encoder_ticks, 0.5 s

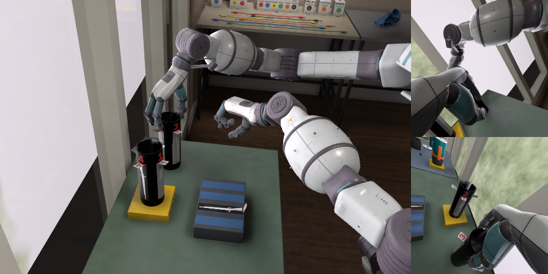R joints 91 51 -41 83 70 -76 -4, 864 -395 192, -2 -1 -100, 91 41 -2, 67, tips 21 10 154, 30 98 155, 6 98 154. L joints 109 15 -84 104 39 -48 51, 693 -305 188, 22 -34 -91, -57 72 -40, 11, tips 22 -36 153, 23 -81 155, 8 -54 93. Torso joints 393. Camera 1044 612 846, -24 -78 -58, -96 27 4
3085,2632,1587,2998,2849,1179,2003,67,21,10,154,30,98,155,6,98,154,3291,2222,1094,3234,2489,1502,2630,11,22,-36,153,23,-81,155,8,-54,93,393

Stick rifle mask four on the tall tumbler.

3085,2626,1556,3078,2609,1106,2431,53,23,27,153,30,88,154,6,92,153,3363,2270,1066,3149,3073,1500,1965,11,22,-36,153,23,-80,155,9,-54,93,392
